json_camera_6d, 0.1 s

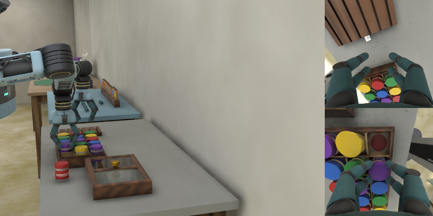R -365 135 1590, 1 98 20, -96 6 -26, 25, tips 19 -20 131, 19 21 131, -19 21 131, -19 -21 131. L -345 45 1863, 1 98 19, 100 0 -8, 43, tips 19 29 131, 19 -30 131, -19 -29 131, -19 29 131. Base. Camera 502, -1 -98 -19
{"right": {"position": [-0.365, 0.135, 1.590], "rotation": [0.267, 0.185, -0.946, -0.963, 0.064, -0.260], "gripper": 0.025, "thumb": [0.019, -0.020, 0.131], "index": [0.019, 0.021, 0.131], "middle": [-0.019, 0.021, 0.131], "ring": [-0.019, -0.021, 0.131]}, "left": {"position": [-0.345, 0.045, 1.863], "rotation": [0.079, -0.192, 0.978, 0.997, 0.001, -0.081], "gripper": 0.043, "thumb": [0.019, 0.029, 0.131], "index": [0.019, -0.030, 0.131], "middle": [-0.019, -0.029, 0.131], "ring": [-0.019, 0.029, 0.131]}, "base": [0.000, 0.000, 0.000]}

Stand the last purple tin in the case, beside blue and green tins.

{"right": {"position": [-0.365, 0.136, 1.588], "rotation": [0.268, 0.185, -0.946, -0.963, 0.065, -0.260], "gripper": 0.010, "thumb": [0.019, -0.006, 0.126], "index": [0.019, 0.002, 0.123], "middle": [-0.019, 0.000, 0.123], "ring": [-0.019, -0.002, 0.124]}, "left": {"position": [-0.345, 0.045, 1.863], "rotation": [0.079, -0.193, 0.978, 0.997, 0.000, -0.081], "gripper": 0.043, "thumb": [0.019, 0.029, 0.131], "index": [0.019, -0.030, 0.131], "middle": [-0.019, -0.029, 0.131], "ring": [-0.019, 0.029, 0.131]}, "base": [0.000, 0.000, 0.000]}
